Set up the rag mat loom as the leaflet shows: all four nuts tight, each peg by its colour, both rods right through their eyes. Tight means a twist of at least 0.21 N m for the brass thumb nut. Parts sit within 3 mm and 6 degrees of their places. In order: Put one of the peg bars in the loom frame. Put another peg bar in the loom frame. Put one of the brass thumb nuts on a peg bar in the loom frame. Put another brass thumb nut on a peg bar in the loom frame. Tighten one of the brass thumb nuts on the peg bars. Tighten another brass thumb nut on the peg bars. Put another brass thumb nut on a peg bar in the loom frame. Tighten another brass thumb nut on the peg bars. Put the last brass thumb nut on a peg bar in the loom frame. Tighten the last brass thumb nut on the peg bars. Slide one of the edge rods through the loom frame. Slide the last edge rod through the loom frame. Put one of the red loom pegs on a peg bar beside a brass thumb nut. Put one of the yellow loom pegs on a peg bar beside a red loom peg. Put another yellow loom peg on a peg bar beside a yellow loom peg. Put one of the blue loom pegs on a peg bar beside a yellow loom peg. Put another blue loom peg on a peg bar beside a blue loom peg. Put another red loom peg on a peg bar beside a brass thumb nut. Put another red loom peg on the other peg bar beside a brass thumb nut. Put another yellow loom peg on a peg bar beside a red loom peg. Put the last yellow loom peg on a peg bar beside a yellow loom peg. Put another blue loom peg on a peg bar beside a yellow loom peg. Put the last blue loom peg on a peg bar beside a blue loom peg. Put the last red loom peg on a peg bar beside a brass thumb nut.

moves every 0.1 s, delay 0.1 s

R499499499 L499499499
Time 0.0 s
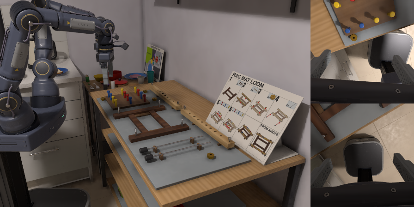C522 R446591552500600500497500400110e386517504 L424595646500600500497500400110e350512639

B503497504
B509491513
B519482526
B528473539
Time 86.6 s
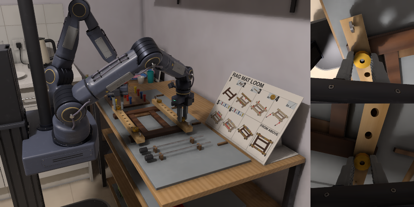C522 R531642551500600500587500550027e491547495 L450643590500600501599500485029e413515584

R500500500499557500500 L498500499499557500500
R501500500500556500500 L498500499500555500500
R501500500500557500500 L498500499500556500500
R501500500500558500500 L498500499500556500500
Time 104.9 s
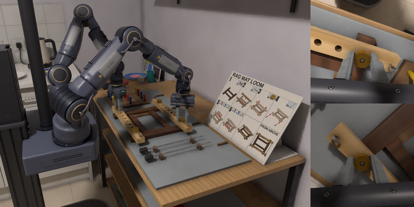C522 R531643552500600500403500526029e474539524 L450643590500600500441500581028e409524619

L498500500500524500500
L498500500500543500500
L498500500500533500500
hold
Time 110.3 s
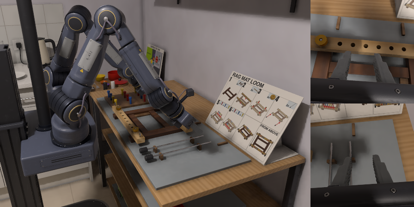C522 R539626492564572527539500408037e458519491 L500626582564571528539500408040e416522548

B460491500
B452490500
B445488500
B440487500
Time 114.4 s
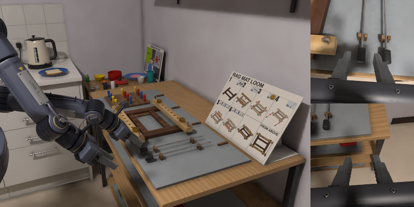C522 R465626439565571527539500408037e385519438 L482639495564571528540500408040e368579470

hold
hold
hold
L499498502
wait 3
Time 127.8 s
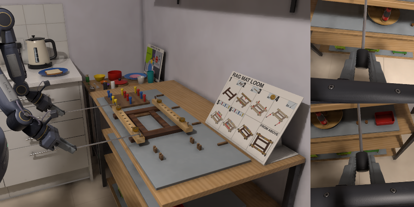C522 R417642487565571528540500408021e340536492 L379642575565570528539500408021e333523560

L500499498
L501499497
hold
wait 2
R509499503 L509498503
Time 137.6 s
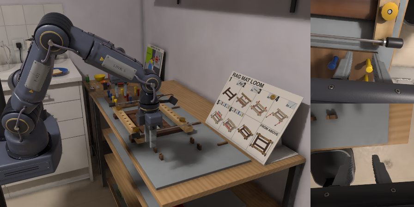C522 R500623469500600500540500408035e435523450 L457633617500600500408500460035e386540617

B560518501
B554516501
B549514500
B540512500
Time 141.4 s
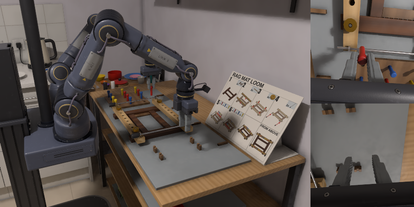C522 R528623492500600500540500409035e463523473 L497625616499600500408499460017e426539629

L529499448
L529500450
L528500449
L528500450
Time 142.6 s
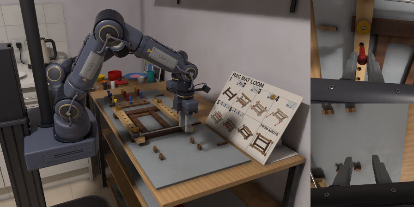C522 R528623492500600500540500409035e463523473 L527629561500600500408500460017e455559591

L499500501
hold
hold
hold
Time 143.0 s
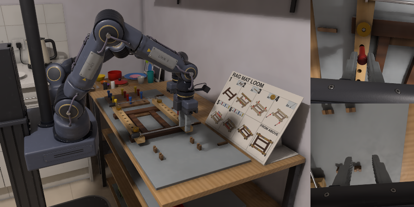C522 R528623492500600500540500409035e463523473 L527629561500600500408500460017e455559591

hold
L498499501
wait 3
L498503502
L498508504
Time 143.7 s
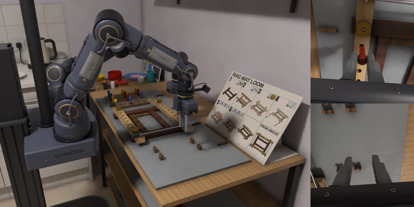C522 R528623492500600500540500409035e463523473 L527630561500600500408500460017e455559591

L498511504
L498511502
L498511500
L498510500
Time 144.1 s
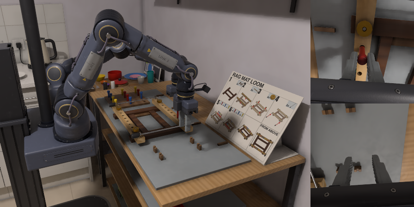C522 R528623492500600500540500409035e463523473 L527635562500600500408500460017e456561592

L499510501
L499510501
hold
L498501500
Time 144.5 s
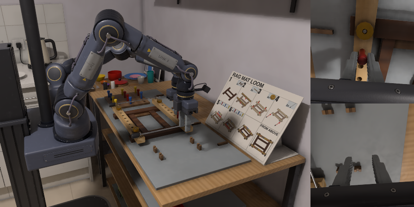C522 R528623492500600500540500409035e463523473 L527639562500600500408500460017e457562592

hold
hold
L499499501500501500519
hold
hold
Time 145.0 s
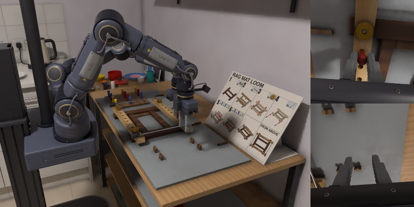C522 R528623492500600500540500409035e463523473 L527639562500600500408500461019e457562592

hold
L498497500
L498488501
L495479505e496491506
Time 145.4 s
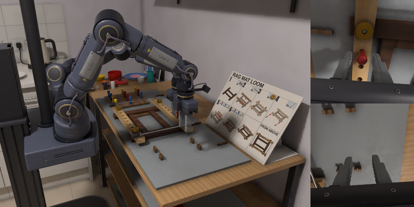C522 R528623492500600500540500409035e463523473 L527638562500600500408500461036e456562592

L484481520e488481523
L472489535e480474538
L464496545e474472545
L461499549e472475544
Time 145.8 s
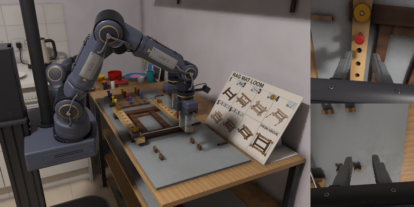C522 R528623492500600500540500409035e463523473 L519632573500600500408500461036e448551607

L462501548e470479539
L461502549e468481537
L461502548e467484533
L461501550e465486531
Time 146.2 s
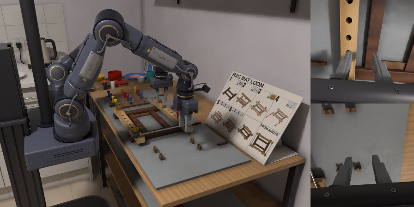C522 R528623492500600500540500409035e463523473 L503633594500600500408500461036e434542623

L462501549e465488527
L461501548e465488524
L461502548e465490521
L461502550e464491519
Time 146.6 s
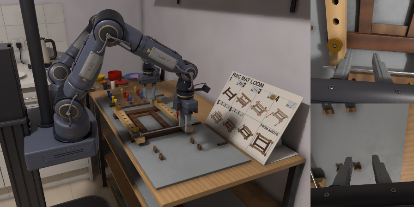C522 R528623492500600500540500409035e463523473 L487633615500600500408500461036e418536634

L462502548e465493516
L462502549e465494514
L461502549e467495512
L461501549e468496510
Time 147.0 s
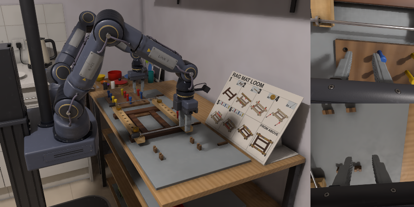C522 R528623492500600500540500409035e463523473 L471635636500600499408500461036e403533640

L462501548
L463502547501499500500
L464502545
L468501539
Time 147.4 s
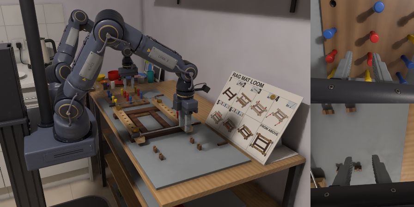C522 R528623492500600500540500409035e463523473 L455636657500600500408500460036e391532643

L476500530
L485500519
L492500510
hold
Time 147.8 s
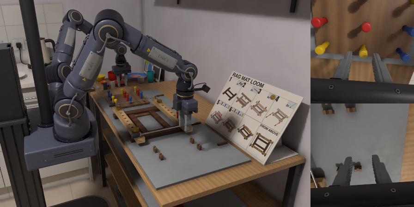C522 R528623492500600500540500409035e463523473 L446636669500600500408500460036e386533644

hold
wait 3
L500500499
hold
hold
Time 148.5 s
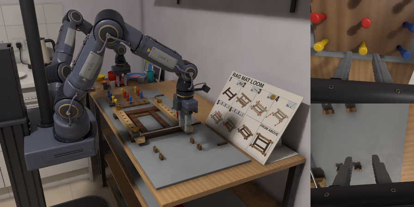C522 R528623492500600500540500409035e463523473 L446636669500600500408500460036e387533644

L499499499
hold
L499501499
L499508499
L499515499
L498517499
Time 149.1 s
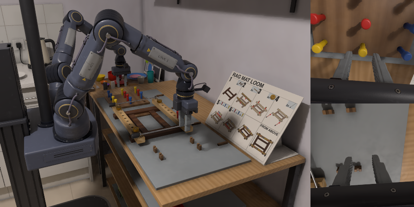C522 R528623492500600500540500409035e463523473 L446640669500600500408500460036e388534645

L499515499500500500477
L499510499
L500505500
L499502500
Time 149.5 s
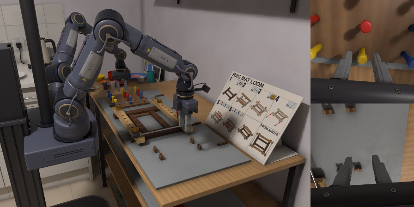C522 R528623492500600500540500409035e463523473 L446645669500600500408500460030e389536647

hold
hold
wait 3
L499487499
L500474498
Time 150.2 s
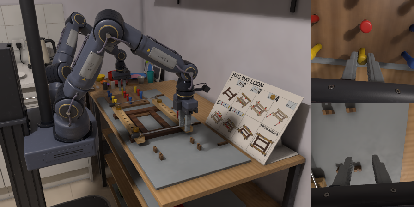C522 R528623492500600500540500409035e463523473 L446645669500600500408500460017e389535647

L504460494
L510456486
L522465472
L533481459
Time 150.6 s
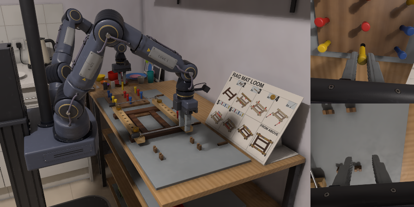C522 R527623492500600500540500409035e463523473 L449628665500600500408500460017e387529640

L538493452e522503498
L538498451e526506500
L538500450
L539499450
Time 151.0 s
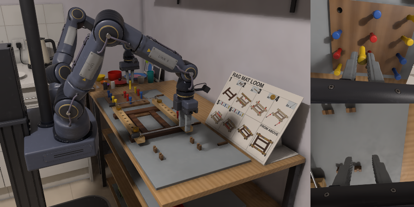C522 R528623492500600500540500409035e463523473 L465625644499600500408500460017e398530639

L539499450
L539499450
L538500452
L538500451
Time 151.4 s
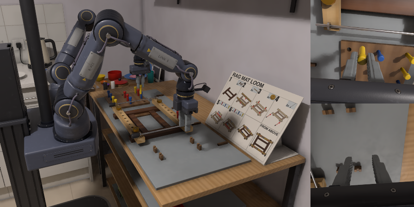C522 R528623492500600500540500409035e463523473 L482625623499600500408500460017e414534634

L539499450
L538499451
L539499451
L539500451
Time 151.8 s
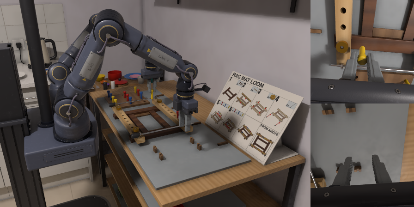C522 R528623492500600500540500409035e463523473 L499625601499600500408499460017e432540623

L538500452
L538499451
L536500454
L531503460e528527465
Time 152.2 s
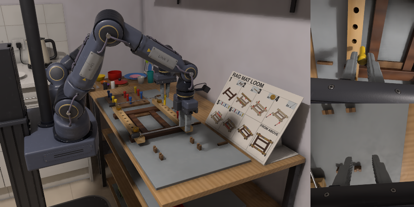C522 R528623492500600500540500409035e463523473 L516625580499600500408499460017e447549607

L520507473
L510509485
L504506494
hold
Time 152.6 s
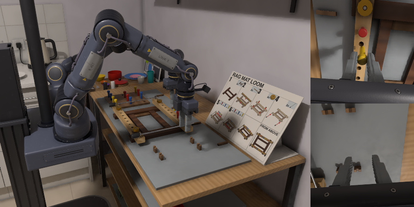C522 R528623492500600500540500409035e463523473 L524629569499600500408500460017e453556599

hold
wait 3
L498499502
hold
hold
